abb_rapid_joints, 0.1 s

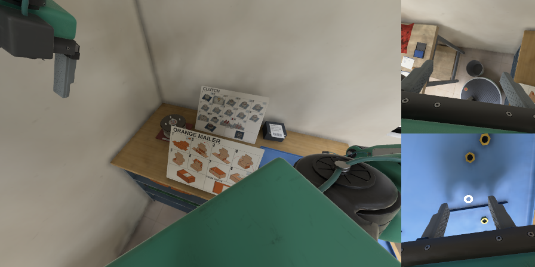R joints 66 120 -126 93 -73 34 -81, 46 -758 39, 0 0 -100, 66 -75 0, 63. L joints 151 15 -106 106 133 -115 -66, 379 99 618, 10 59 -80, 64 -66 -40, 110. Torso joints 807. Base. Head -30 49. Camera 120 -42 715, 57 -33 -75, -50 -87 0
T_ROB_R: MoveAbsJ [65.7,119.8,-125.7,92.8,-73.1,33.8,-81.2], vmax, fine, tool0;
T_ROB_R: g_MoveTo 63.2;
T_ROB_L: MoveAbsJ [150.8,15.4,-105.8,106.4,133.2,-114.9,-66.4], vmax, fine, tool0;
T_ROB_L: g_MoveTo 110.0;
Set_torso [807.1];
Set_base [0.0,0.0,0.0];
Set_head [-29.8,48.7];

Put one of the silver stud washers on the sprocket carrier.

T_ROB_R: MoveAbsJ [67.2,119.9,-126.5,92.4,-73.9,34.4,-81.0], vmax, fine, tool0;
T_ROB_R: g_MoveTo 23.2;
T_ROB_L: MoveAbsJ [150.8,15.4,-105.9,106.4,133.2,-114.8,-66.3], vmax, fine, tool0;
Set_head [-29.7,48.8];
